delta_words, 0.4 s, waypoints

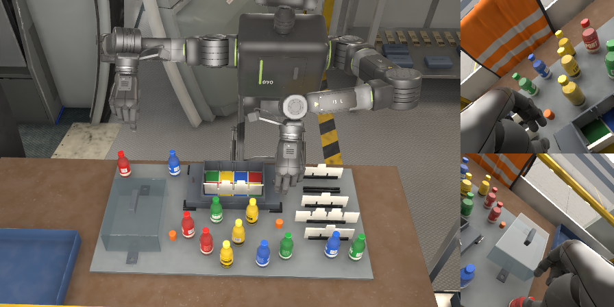R -266 872 945, 0 100 -6, -3 -6 -100, 20, tips 15 23 125, 15 71 125, 6 44 75, -10 40 66, -22 39 60. L 140 977 804, -2 100 -2, 6 2 100, 14, tips 15 -32 124, 23 -61 126, 6 -62 125, -10 -40 66, -22 -39 59. Base. Camera 1087, 0 73 69, 100 0 0

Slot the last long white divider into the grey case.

R right 0 close 1t500500500i500500500m500500500l500500500 L right 139 down 10 near 49 tipnear 2 ccw 1 tipright 1 close 1t500500500i500500500m500500500r500500500l500500499 B500500500
